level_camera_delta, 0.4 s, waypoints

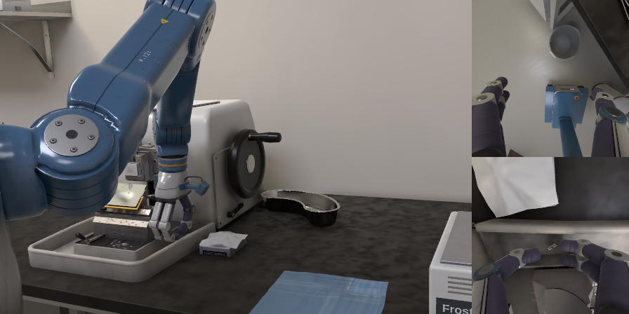R -151 389 1149, -5 100 2, -45 0 -89, 26, tips 0 -22 129, 12 21 131, -12 21 130. L -801 318 1036, 0 100 0, 95 0 32, 126, tips 0 75 145, 12 -74 147, -12 -74 147. Camera 416, -1 19 98, 100 6 0

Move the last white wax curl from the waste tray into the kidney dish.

R500526501500500500499t500500500i500500499m500500500 L500500501500500500500
